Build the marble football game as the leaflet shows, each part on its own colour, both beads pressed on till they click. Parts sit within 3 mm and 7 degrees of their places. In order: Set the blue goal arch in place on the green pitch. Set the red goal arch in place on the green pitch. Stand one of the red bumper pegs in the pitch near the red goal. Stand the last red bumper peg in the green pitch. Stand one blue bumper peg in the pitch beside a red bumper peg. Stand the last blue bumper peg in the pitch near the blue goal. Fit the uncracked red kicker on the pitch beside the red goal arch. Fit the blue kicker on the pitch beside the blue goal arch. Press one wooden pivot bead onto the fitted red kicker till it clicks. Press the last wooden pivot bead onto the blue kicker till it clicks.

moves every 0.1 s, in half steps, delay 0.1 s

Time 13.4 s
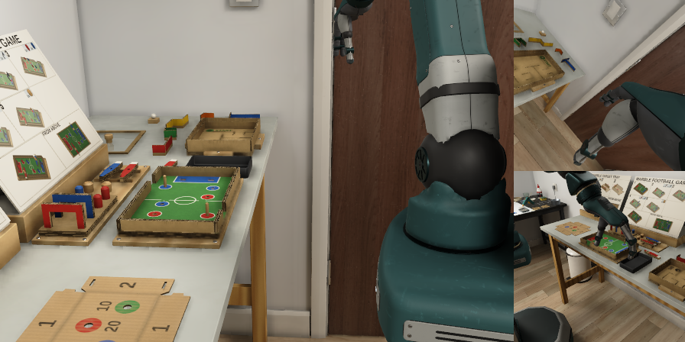C519 R549554608499600500492500600096t515488623i521606624m504606625e564492492

hold
Rm500498500
Ri498500500m500481499
Ri496500500m500456485
Ri495500500m501444462
Rm502457456
Ri498500500m502481468
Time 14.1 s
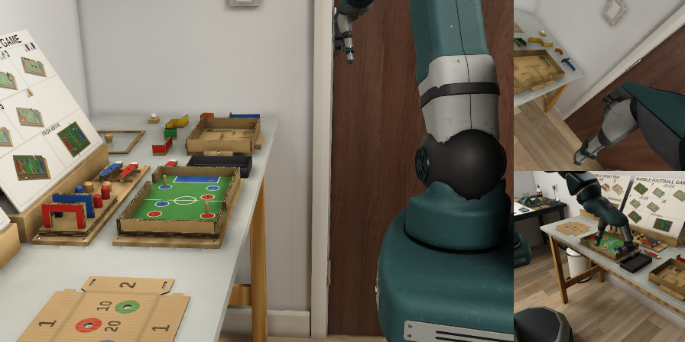C519 R549554608499600500492500600077t515488623i517605624m505554601e564492492

hold
Rm501498493
Rt503500500i501501500m500498496
Rt517509501i506500501m499498491
Rt517518502i506487504m499499491
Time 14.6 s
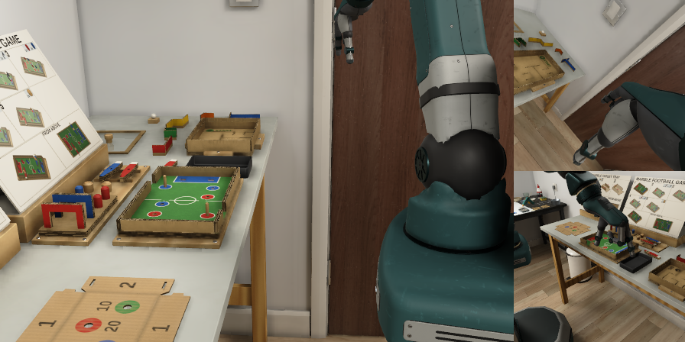C519 R549554608499600500492500600071t517488623i516605624m506542576e564492492

Rt514526502i506482504m499499491
Rt509525500i504482503m500499493
Rt507521498i502482501m500499496
Rt506512498i499482500m500499498
Rt507506498i499482499
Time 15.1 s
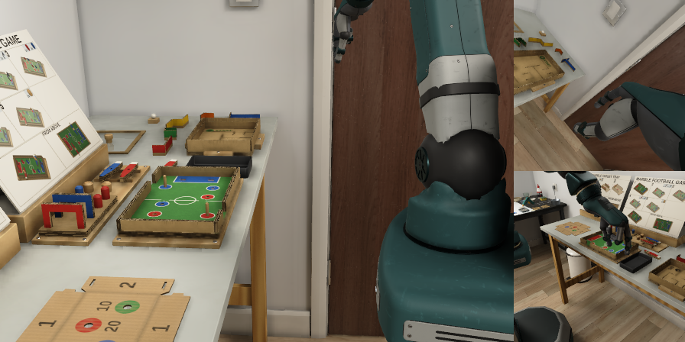C519 R549554608499600500492500600026t537521624i524581628m505541564e564492492

Rt507502498i498483497
Rt507501498i498483496
Rt507500498i498483495
Rt508500498i499484494
Rt507500498i499489495
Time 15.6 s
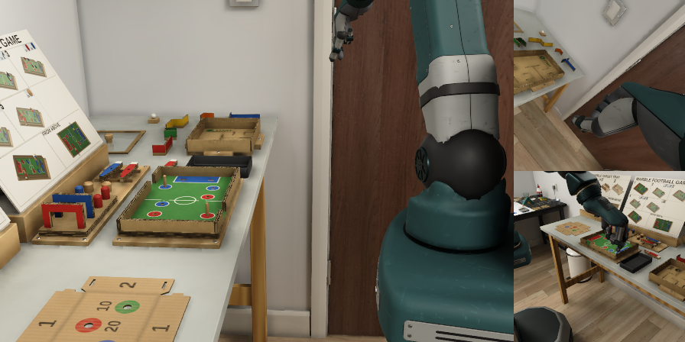C519 R549554608499600500492500600008t548524621i521554623m505540564e564492492

Rt508501497
Rt508501497 B505500500
Rt507501497i500499500 B516500500
Rt507501497 B531500500
Rt506501497 B544500500
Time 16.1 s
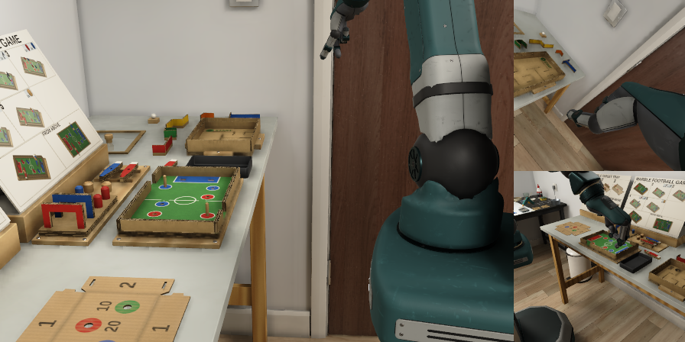C519 R545554609499600500492500600003t560525617i520545620m505540564e561492492

Rt506501497 B553500500
Rt505501497 B557500500
Rt504501498 B555500499
Rt504500498 B547500499
Rt503500499 B535500500
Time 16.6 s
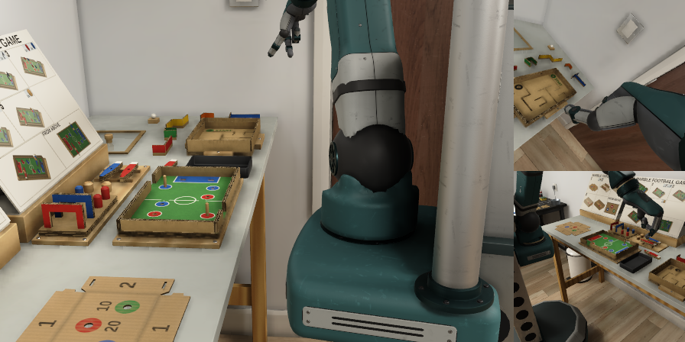C519 R518555617500600500492500600001t568526613i520545620m505540564e535492500

Rt503500499 B521500500
Rt503501498
hold
hold
hold
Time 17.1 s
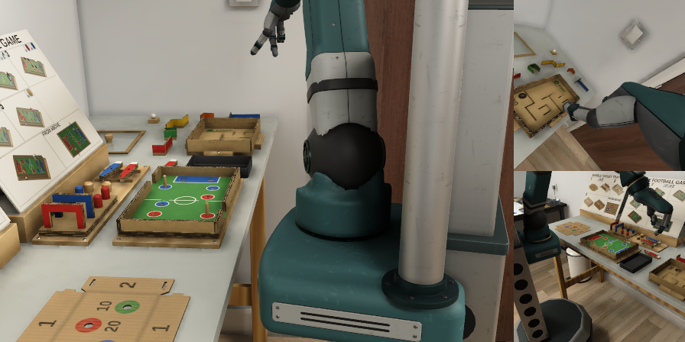C519 R512554619499600500492500600001t572527611i520545620m505540564e526492503

hold
hold
hold
Re500494500
hold
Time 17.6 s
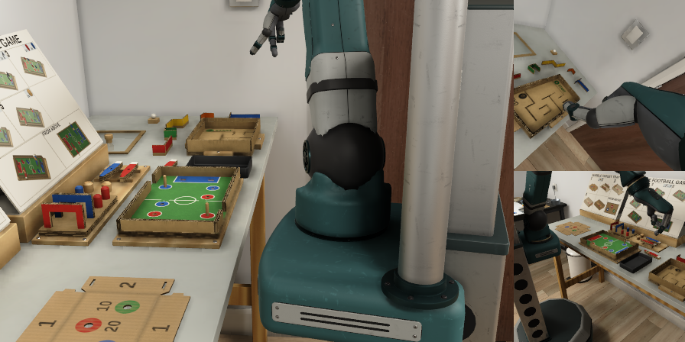C519 R511554619499600500492500600000t572527610i520545620m505540564e526492503

Re499486502
R500502500e499484502
Re499482502
Re499482502
Re501480504
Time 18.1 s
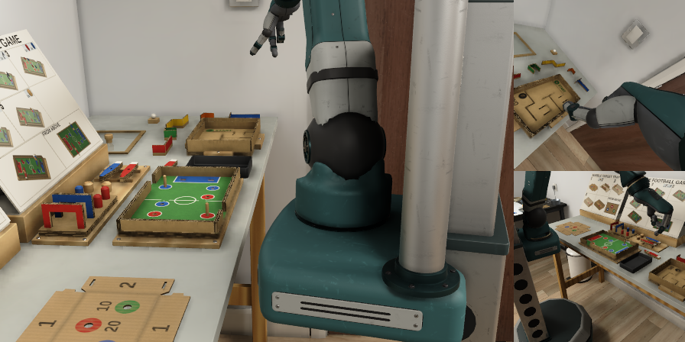C519 R511555619499600500492500600000t572527610i520545620m505540564e526489504

Re501478504
Re501476504
Re500474506
Re500472506
Re499470508
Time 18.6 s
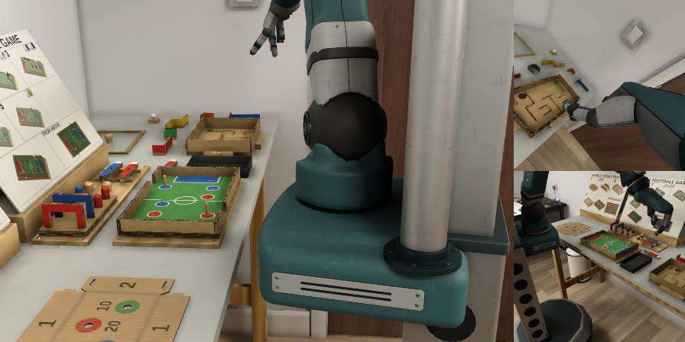C519 R511554619499600500492500600000t572527610i520545620m505540564e525483505

R500502500e499470508
Re498468510
Re498468510
Re498466510
Re500466513
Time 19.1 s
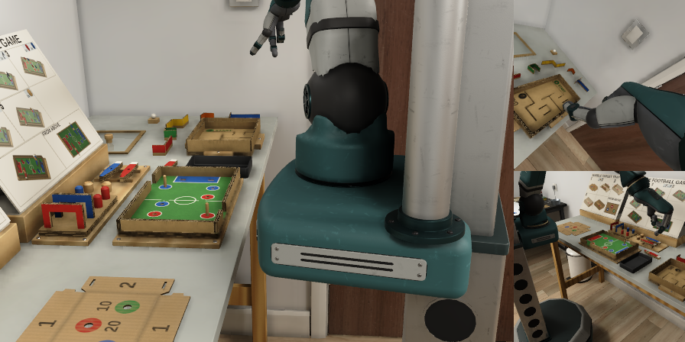C519 R511555619499600500492500600000t572527610i520545620m505540564e525474507

Re499466515
Re499466515
Re499466515
Re499468515
Re499470515
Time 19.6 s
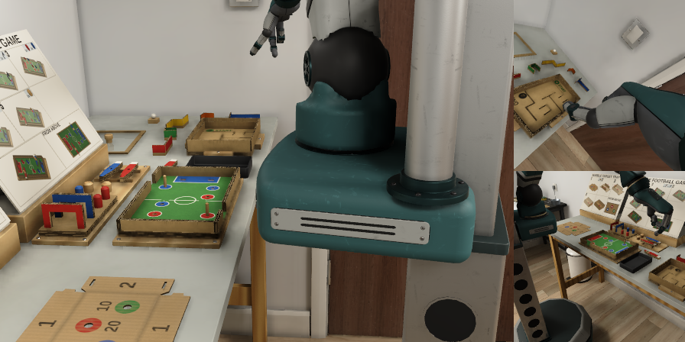C519 R511555619499600500492500600000t572527610i520545620m505540564e525465511

Re499470515
Re498470516
Re498470516
Re498472516
Re498472516
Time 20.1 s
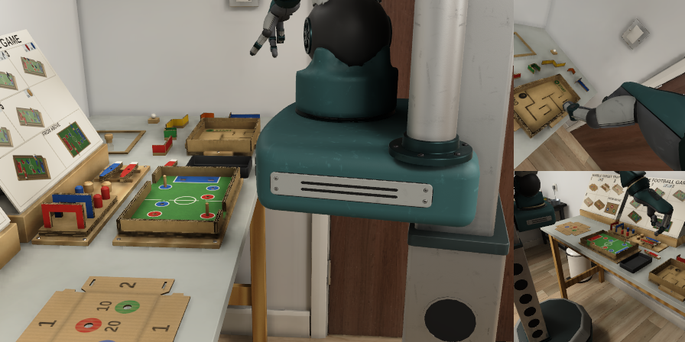C519 R511555619499600500492500600000t572527610i520545620m505540564e525457515

Re498472518
Re498472518
Re498474518
Re498474518
Re500474519
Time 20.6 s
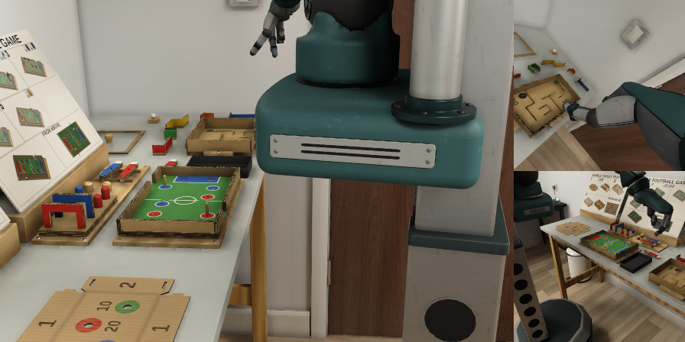C519 R511555619499600500492500600000t572527610i520545620m505540564e524450520

Re500476519
Re498478518
Re498478518
Re500478519
Re500478519
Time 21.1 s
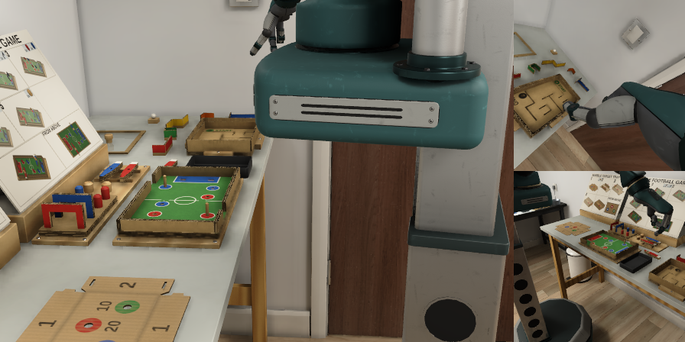C519 R511555619499600500492500600001t572527610i520545620m505540564e524443525

Re500480519
R500498500e498480518
Re498480518
Re498482518
Re498486516
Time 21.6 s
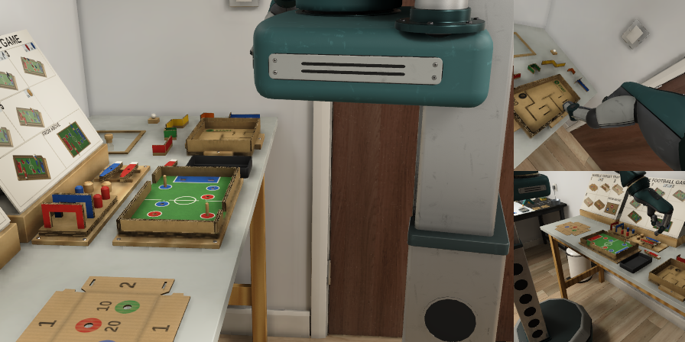C519 R511555619499600500492500600001t572527610i520545620m505540564e523438530

Re500488513
Re500488511
Re498490510
Re499490508
R500498500e499492508
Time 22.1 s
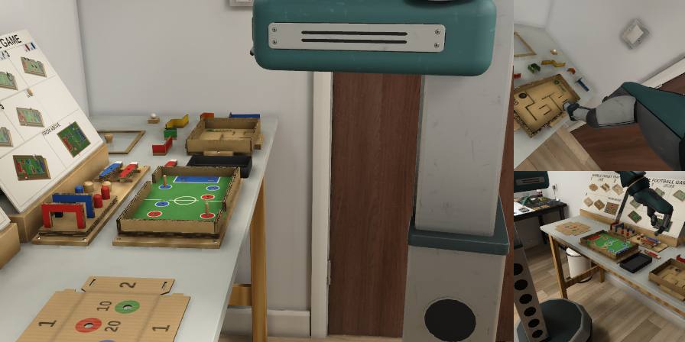C519 R511555619499600500492500600001t572527610i520545620m505540564e523435534

Re500492506
Re500494506
R500498500
Re501496504
hold
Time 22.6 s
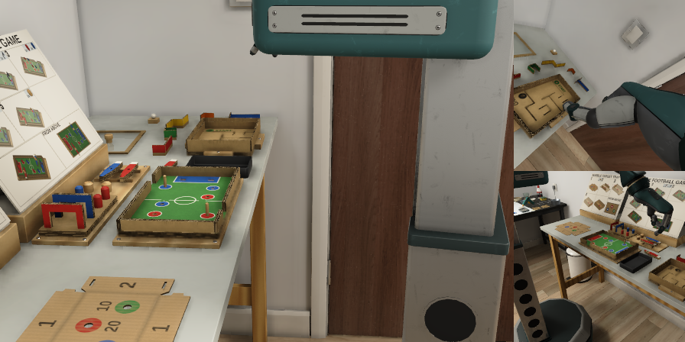C519 R511555619499600500492500600001t572527610i520545620m505540564e523433536

hold
hold
hold
R485502482496496499500
R466506460494492498500
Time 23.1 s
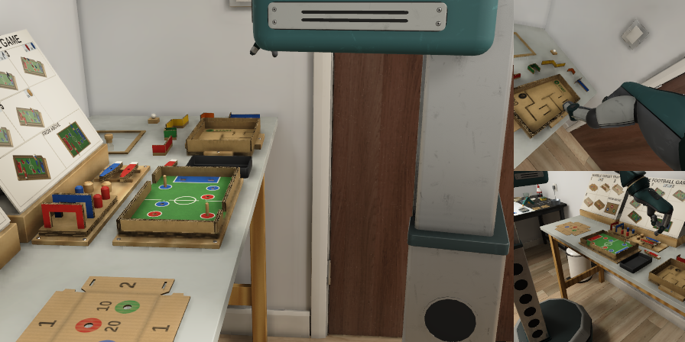C519 R511555619500600500492500600000t572527610i520545620m505540564e523433536

R445512435491486497500
R427514418487482495500
R420516409483478494500
R418518404483476494500
R414518403483474494500
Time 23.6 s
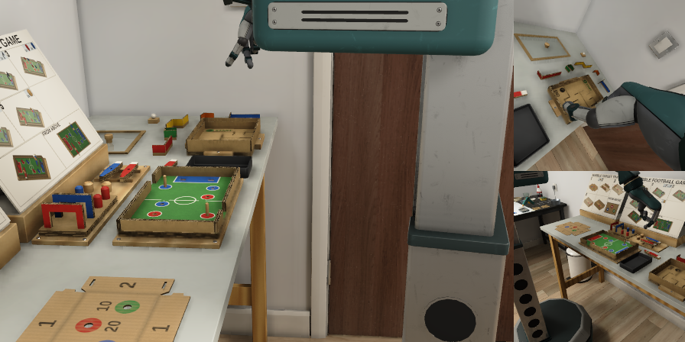C519 R495558599504599489476512596001t572527610i520545620m505540564e515429532

R412520402483474494500
R410520402484472492500
R409518403484470492500
R409518403484468492500
R408518401484468490500
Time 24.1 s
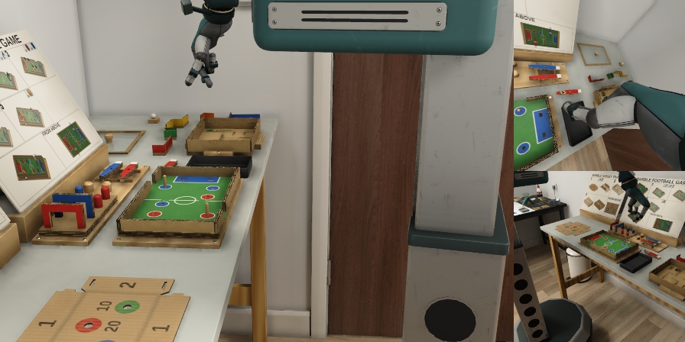C519 R473563573516596477453527584001t572527610i520545620m505540564e501427526

R408520401486466491500
R408520403486466491500
R406520400487466489500
R407520398487464489500
R406518400488464487500
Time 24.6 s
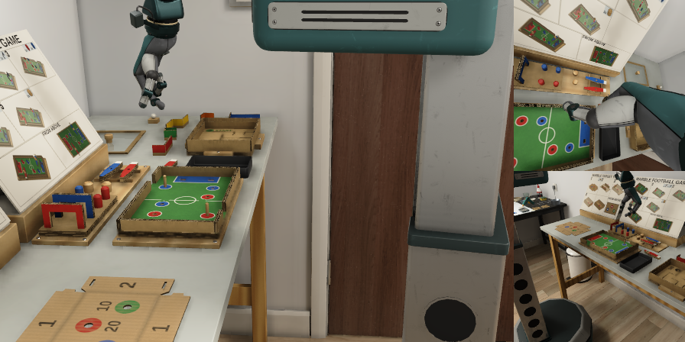C519 R450568547533591474433542561001t572527610i520545620m505540564e484429518

R407520398488464487500
R409520399490464486500
R411522400492464487500
R415528405492466487500
R426538418493472489500
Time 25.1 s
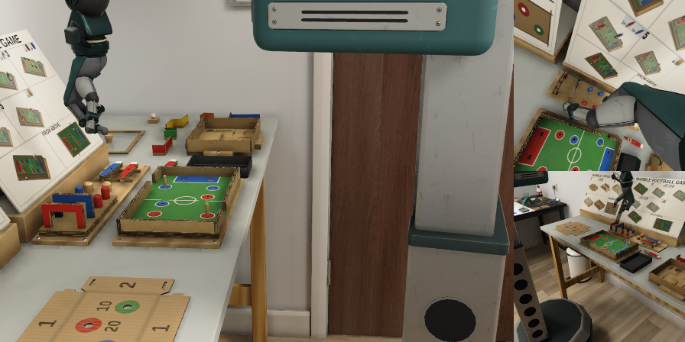C519 R427574521552583480423556532001t572527610i520545620m505540564e465438504

R453546449496482492500
R480548478
R495530496
hold
R500502500
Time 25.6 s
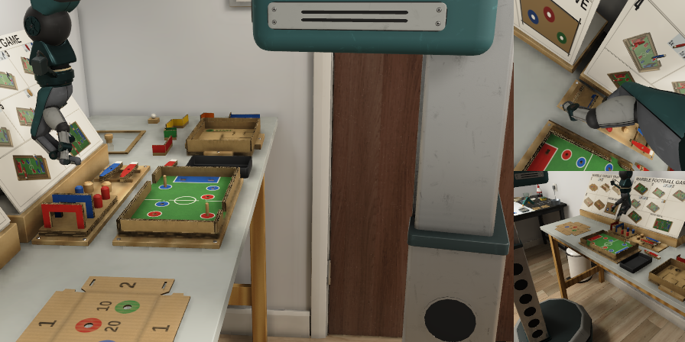C519 R419583512558580484423560522000t572527610i520545620m505540564e456450498

hold
Rt499489501
Rt495504503
Rt491522501
Rt491526499
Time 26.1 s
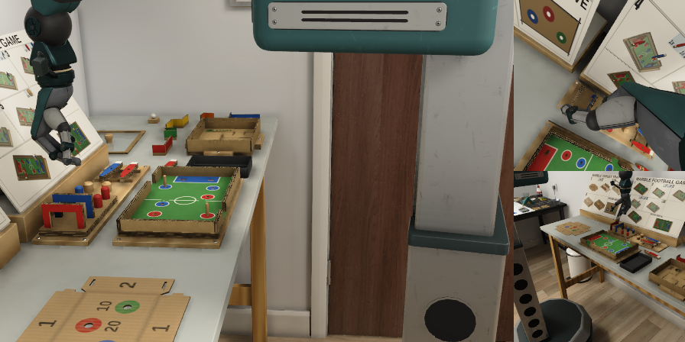C519 R419584512558580484423560522003t570525612i520545620m505540564e456450498

Rt492526496
Rt494517496
hold
hold
hold
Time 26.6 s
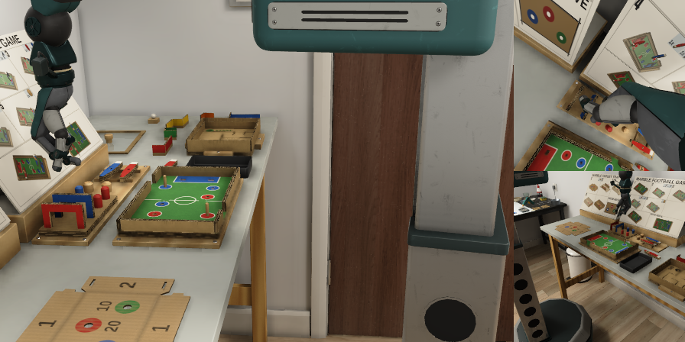C519 R419584512558580484423560522000t559557609i520545620m505540564e456450498

Rt499500500
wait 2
R499516504t500498501
R495534507
R493546508
R492548510t500498501
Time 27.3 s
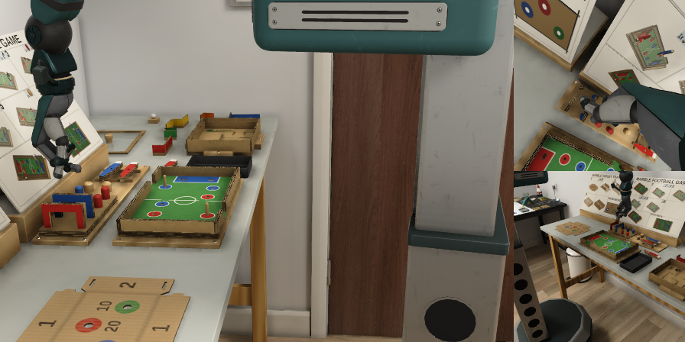C519 R418588513558580484423560522000t558556609i520545620m505540564e455453498

R495542509
R498536506
R499528504
R499522502
R500512500t500499500
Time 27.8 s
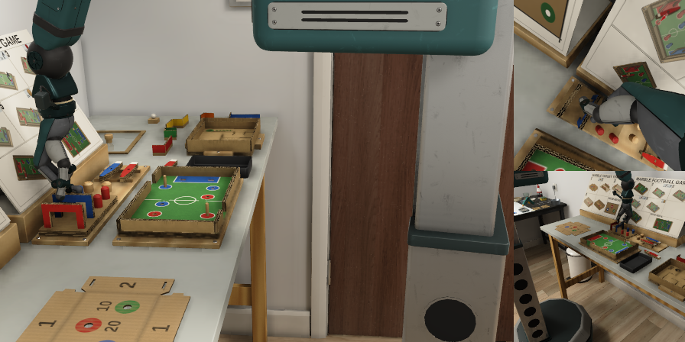C519 R417598514558580484423560522000t558555610i520545620m505540564e453464500

hold
hold
hold
Rt496500502
hold
hold
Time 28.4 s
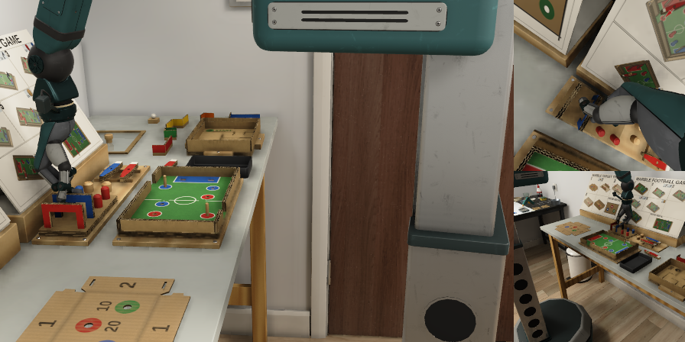C519 R417599514558580484423560522000t557554611i520545620m505540564e453465500

Rt496500502
Rt496499502
Rt496499502
Rt496499502
Rt496499502
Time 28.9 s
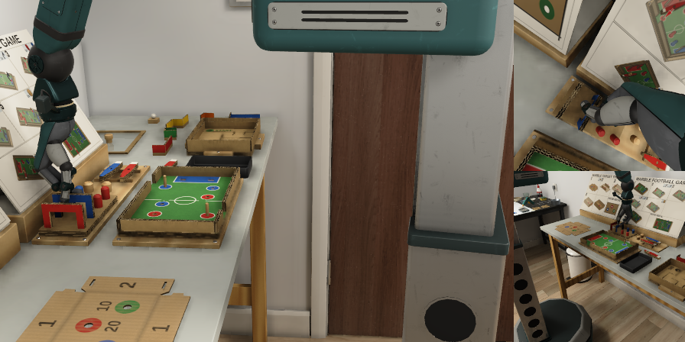C519 R417599514558580484423560522000t551553614i520545620m505540564e453465500

Rt496499502
Rt496499501
Rt496499501
Rt496499501
Rt496500501
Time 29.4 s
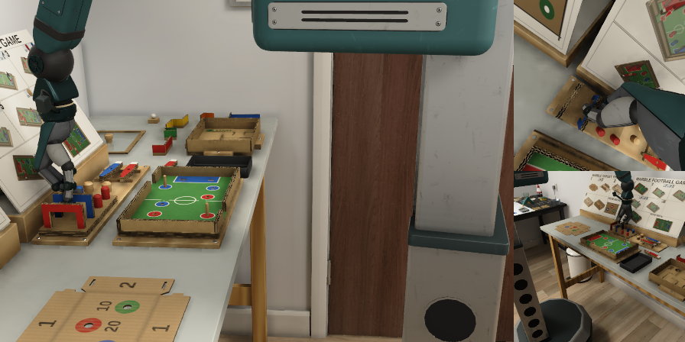C519 R417599514558580484423560522000t545551616i520545620m505540564e453465500

Rt496501501
Rt496501501
Rt496500501
Rt496499501
Rt496498501i501501500
R500496500t496499501
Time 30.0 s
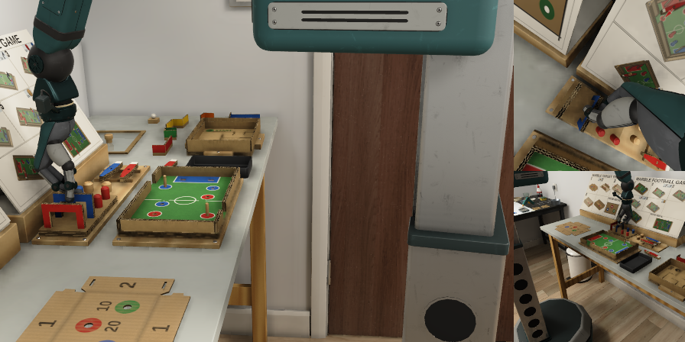C519 R417599514558580484423560522000t541551617i520545620m505540564e453465500

R500486500t496501500i500501500
R500470500
R501456503
R515452512500498500500
R541458534500496500500
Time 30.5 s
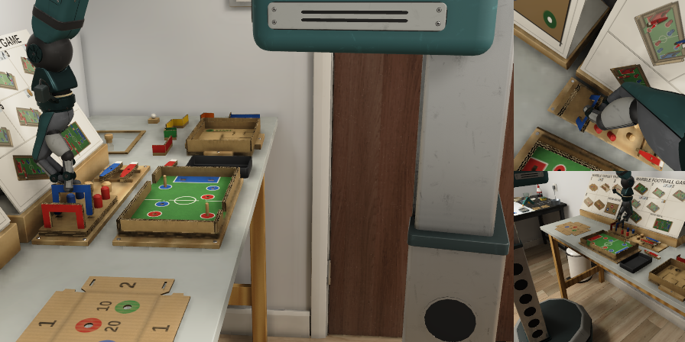C519 R417593514558580484423560522000t541551617i520546620m505540564e454460500

R564470551
R576486560498496499500
R581496563
R581500563500498500500
R581500565500498500500
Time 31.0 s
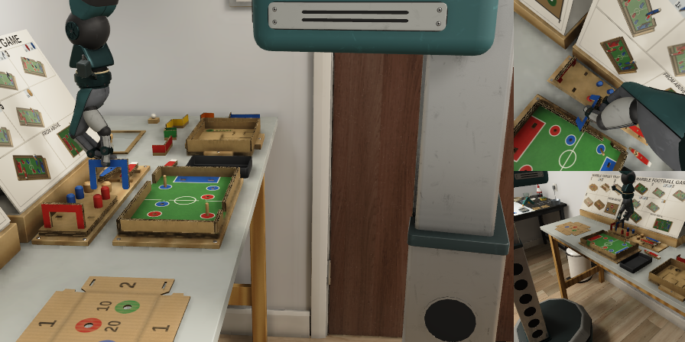C519 R434587527558580485422560520000t541551617i520546620m505540564e462450509

R583500564
R583500564
R583500564500498500500
R578504560
R568514554
